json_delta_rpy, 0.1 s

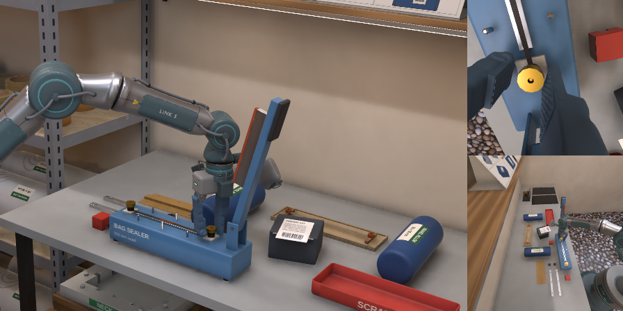R 387 -555 94, 0 0 -100, 72 -69 0, 32. Base. Camera -1103 -1044 854, 90 27 -34, 31 -95 4

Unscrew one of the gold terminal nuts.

{"arm": {"grip": 0.00}}
